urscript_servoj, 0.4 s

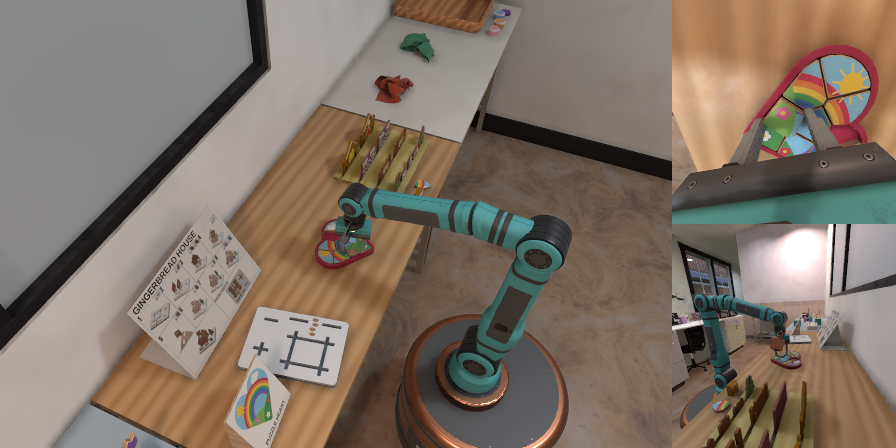R joints 21 -8 115 0 74 70, 527 -182 40, 0 0 -100, 100 -3 0, 56. Base. Camera 454 975 1453, 7 -66 -75, -99 -12 1
servoj([0.3711, -0.1443, 1.9990, -0.0005, 1.2860, 1.2278])
rq_move(125)
set_base([0.000, 0.000, 0.0000])

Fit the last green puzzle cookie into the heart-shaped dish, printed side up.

servoj([0.3712, -0.1429, 2.0053, -0.0005, 1.2782, 1.2277])
rq_move(128)
set_base([0.000, 0.000, -0.0002])
